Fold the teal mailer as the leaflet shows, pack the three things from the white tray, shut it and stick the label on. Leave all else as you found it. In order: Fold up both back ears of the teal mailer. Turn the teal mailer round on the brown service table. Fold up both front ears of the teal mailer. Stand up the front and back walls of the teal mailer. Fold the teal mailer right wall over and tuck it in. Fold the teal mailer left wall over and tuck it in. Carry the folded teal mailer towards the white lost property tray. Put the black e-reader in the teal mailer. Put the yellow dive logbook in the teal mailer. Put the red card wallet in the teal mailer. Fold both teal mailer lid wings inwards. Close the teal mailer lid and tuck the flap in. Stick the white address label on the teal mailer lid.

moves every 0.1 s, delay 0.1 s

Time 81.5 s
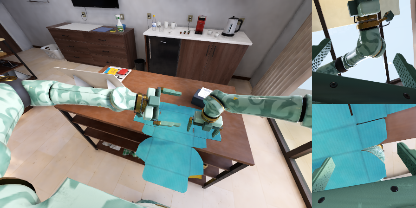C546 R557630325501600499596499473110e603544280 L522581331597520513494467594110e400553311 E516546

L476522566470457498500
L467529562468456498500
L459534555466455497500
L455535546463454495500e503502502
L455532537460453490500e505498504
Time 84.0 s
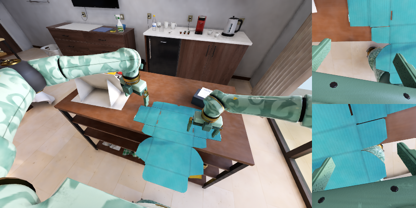C546 R557630325501600499596499473110e603544280 L475599354500600510588505453110e410544318 E516546

L500493492494487499500e502497501
L500494493495489500500e502497501
L501495494496492500500e502498501
L501496495497494500500e502499501
L500497497498496500500
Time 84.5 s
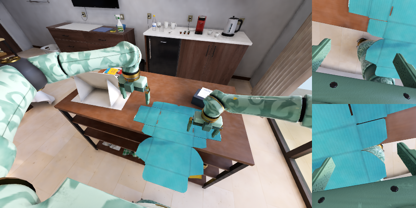C546 R557630325501600499596499473110e603544280 L476596351500600501596500471110e411542319 E516546

L500498499499498500500
L500499499
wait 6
L499499499
hold
hold
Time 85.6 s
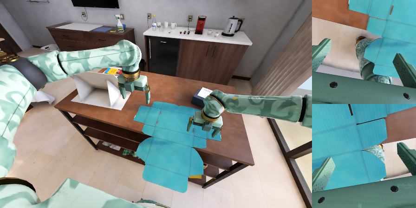C546 R557630325501600499596499473110e603544280 L475596351500600500596500472110e411542319 E516546

hold
R519507496500500500460 L501500500500500500460
R538514492501501500460 L501500500500500500460
R547517489501501501460 L501500499500500500460
R544515490501501501460 L501499498500500500460
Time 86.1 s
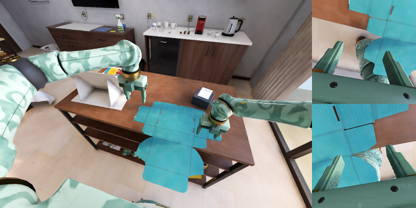C546 R570635323500600500596500473065e611545274 L476596351500600500596500472059e411542319 E516546

R527509494500500500460 L500499499500500500460
R509503498500500499464 L499500500500500500469
hold
hold
R500499499
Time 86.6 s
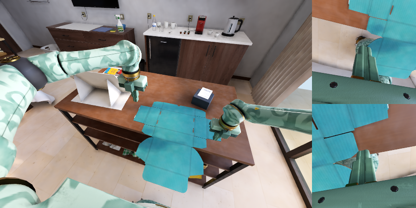C546 R577638321500600500596500472000e614546270 L476596351500600500596500472000e411542319 E516546

hold
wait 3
R500499500
L500500499
Re501501500 L500503500e500502501
Re503503500 L500506500e500504501
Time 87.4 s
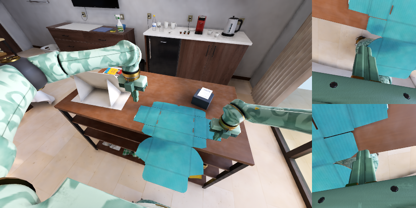C546 R577637321500600500596500472000e614546271 L476596351500600500596500472000e411542319 E516546

R500499500e504504500 L500509500e499507502
R500498500e504503500 L500510499e499509502
Re505504500 L499513499e499511502
R500498500e505505500 L500514500e499512503
Re506507500 L500517500499500500500e499515504
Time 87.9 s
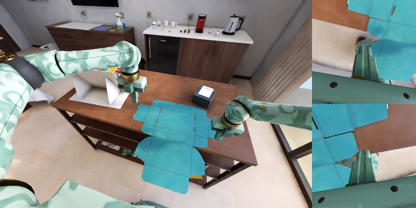C546 R576630319500600500596500472000e616542268 L475596349500600500596500472000e410541318 E516546

Re506508500 L500518500e499517504
Re506508500 L499519500e498518504
Re506508500 L499519500e498519504
Re506509500 L500521499e498520504
Re506509500 L500522499e498519504
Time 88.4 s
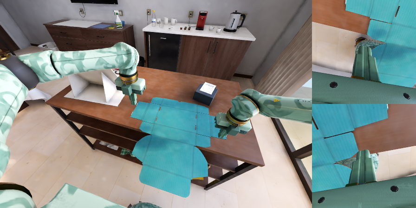C546 R575619315500600500596500472000e618536264 L474597345500600499596500472000e408540316 E516546

Re506509500 L500522499e498519505
Re506510500 L500521500e498521505
Re506510500 L500521500e498521505
Re505510501 L500520499e498519505
Re505510501 L499519499e498519505
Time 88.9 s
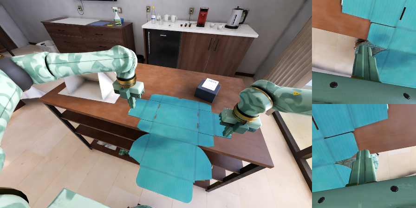C546 R574608311500600500596500472000e620529260 L473597340500600499596500472000e406539314 E516546

Re505510501 L500518499e498519505
Re505511501 L500516500e498517505
R500500499e504510501 L499514500e498515504
Re503508501 L499512499e498512504
R499500499 L500510499e499510503
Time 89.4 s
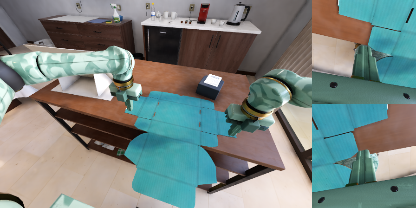C546 R573597306500600500596500472000e621524255 L471595335500600499596500472000e403538312 E516546

Re502505501 L500508499e500508502
Re501504501 L500505500e500504501
R500501499 L500503499
hold
hold
hold
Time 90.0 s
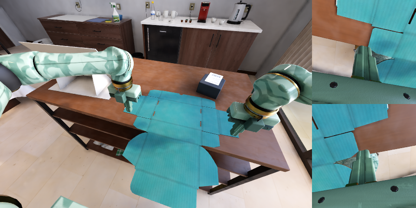C546 R572595305500600500596500472000e622524254 L471596334500600499596500472000e403538311 E516546

R499515500 L498514499501500500500
R499530500500499500500 L496528498
R498536500 L495534498
R498532500500499500500 L496531498
R499519499 L498519498501499499500
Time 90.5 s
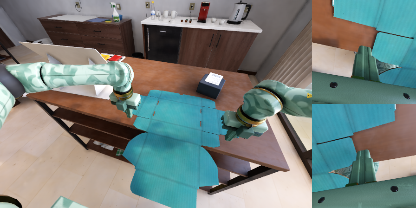C546 R571609305500600500596500473000e621531257 L469609333500600500596500472000e402545310 E516546

R500506499 L499506499
hold
hold
R500500500
R500502500 L500502499
R500503500 L500503499
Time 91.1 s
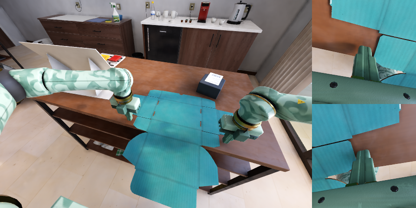C546 R572611305500600500596500473000e621532258 L469610333500600501596500473000e401546310 E516546

R500504500 L500504500
R500504500 L500504500
R500504499 L500504499
R500503499 L500503499
R500503499 L500503500
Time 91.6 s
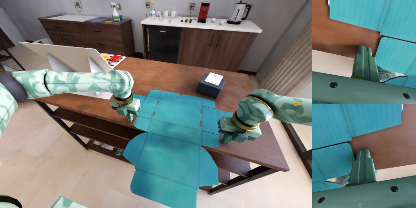C546 R572613305500600500596500474000e621533258 L469613333500600501596500473000e402547310 E516546

R500504500 L500504500
R500504500 L500504499
R500500500 L500499500
hold
hold
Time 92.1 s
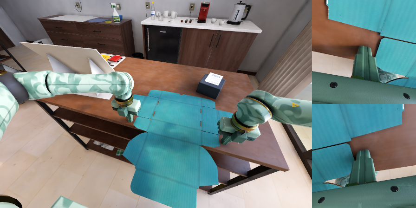C546 R572614305500600500596500473000e621533258 L469613334500600501596500473000e402547310 E516546

hold
hold
hold
L499500499
R499500500 L499502499
L500503499
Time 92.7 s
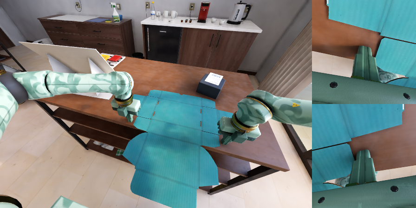C546 R572614305500600500596500473000e621533258 L469614334500600501596500473000e402547310 E516546

R500500500 L500500500
hold
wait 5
R499499500 L501499499
R498499500 L502499499
R497499500 L504499499
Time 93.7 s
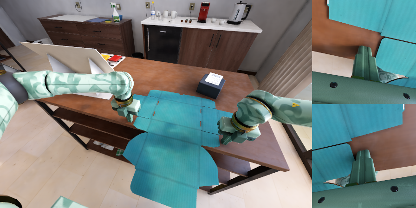C546 R571614305500600500596500473000e620533258 L469613333500600501596500473000e402547310 E516546

R495499501 L505499498
R495500501 L505499498
R495500501 L504500498
R495499501 L505500498
R495499501 L505500498
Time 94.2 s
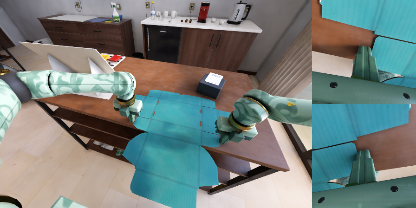C546 R569614306500600500596500473000e619533260 L472613333500600501596500473000e404547311 E516546

R500499499 L500499500
hold
hold
L500500499
R500500500
hold
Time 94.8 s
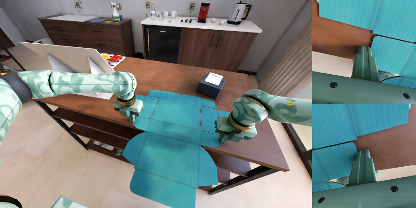C546 R569614306500600500596500473000e619533260 L472613333500600501596500473000e404547311 E516546

hold
R499498499 L500498499
R498496500 L501496499
R498491500 L502491499
R497485500 L503485499
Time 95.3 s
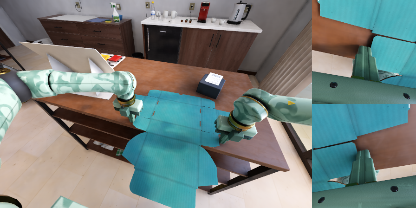C546 R569612306501600500596499473000e619533260 L472612333500600501596500473000e404546311 E516546

R494480501 L506480497
R490477502 L510477496
R485477504 L514477495
R481478505 L518479495500500500500
R478482506 L522482493
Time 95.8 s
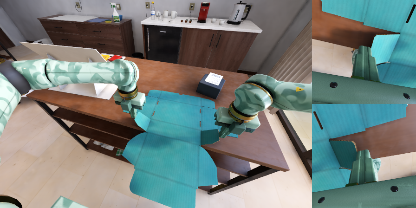C546 R563600307501600500596499473000e616526262 L477600331500600501596501473000e408540314 E516546

R476486507 L524486493
R474491507 L526491492
R472496508 L527496492
R472501508 L527502492
R473506508 L527506492
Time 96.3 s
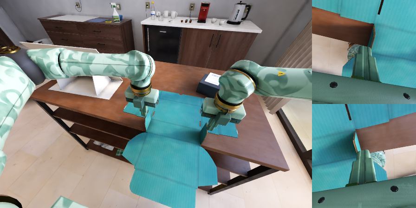C546 R550596311501600500596499473000e607524271 L491595328500600501596500473000e420536319 E516546

R474511507 L526512492
R477516507 L523517493
R484525504 L515525495
R492531502 L509528497
R497529500 L504527498
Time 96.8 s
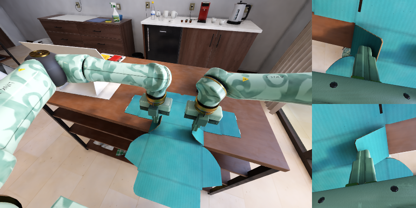C546 R540606314501600500596499473000e599530277 L501606325500600501596501473000e430541321 E516546

R500521499501500500500 L500520499501500499500
R504500498505500499500 L493496502506500498500
R507479496509500498510 L485472505510500497510
R509472495512500497500 L474466507507500498509
R508476495512500497526 L465474508501500499515e464489490
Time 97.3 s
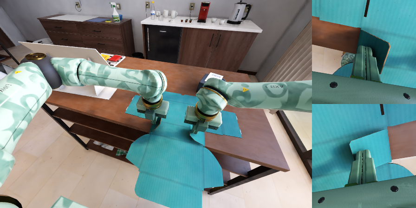C546 R542604313503599512596500473010e602528275 L495601327503599510596500473009e422539319 E516546

R508481496511500497500 L459481509498500501500e461494487
R508484496511500497517 L457484509496500502508
R509485496512500497500 L457484509495500502500
R509486496511500496517 L457484509495500502508
R508486496511500496500 L456484509495500502500
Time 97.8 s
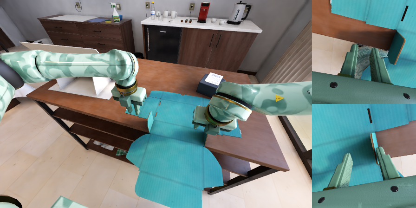C546 R547595311508594533596500474060e607521269 L472592331501600504596500473030e402536311 E516546

R507487496511500497500 L459486508496500502500
R505492497507500498500 L474491505497500501500
hold
hold
R500500500
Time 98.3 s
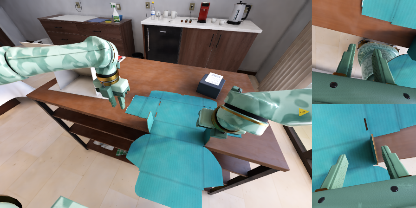C546 R549592310511590542596500474060e608518267 L461589333500600500596500473030e395534305 E516546

R500500499501500500500 L496498498
R504504499505500498500 L478496495
R508510498510500497500 L458495492500499500500
R508513499511499497500 L448494490
R507515502510499497500 L447494489
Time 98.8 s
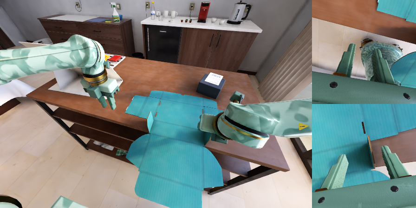C546 R552595310514584552597500474060e609520267 L446587330501600500597499474030e384535295 E516546

R506518507 L447494489
R504518510502500500500 L447494489
R502511507 L447494489500499501500
R501503502 L450494490
L469496494
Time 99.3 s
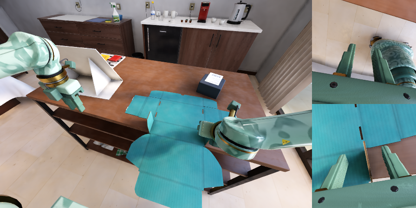C546 R554602313514581557597500475060e609524269 L418584324500600500597500475030e369538272 E516546

L489498498
hold
R500500500500500500460
R500499499500500500460
R500499499500500500460
